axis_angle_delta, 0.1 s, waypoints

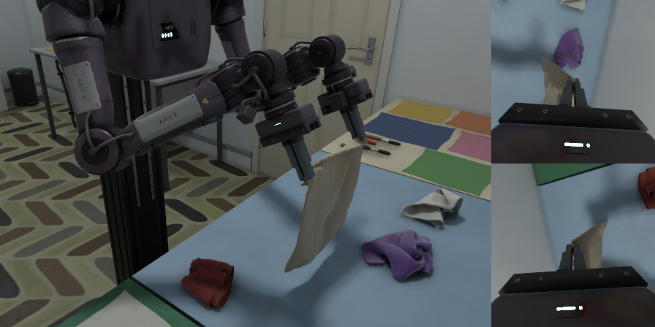R 545 -84 1076, 50 0 -86, -86 0 -50, 4. L 546 162 1073, 50 -1 -87, 87 -1 50, 4. Base. Camera 853 -688 1425, -53 72 -45, 80 60 2

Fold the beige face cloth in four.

right position: 0.0 0.1 0.0; rotation: 0.07 0.91 -0.40 0.3; gripper: 0.0
left position: 0.1 0.0 -0.1; rotation: -0.28 -0.87 0.41 0.2; gripper: 0.0
base: 0.0 0.0 -0.1
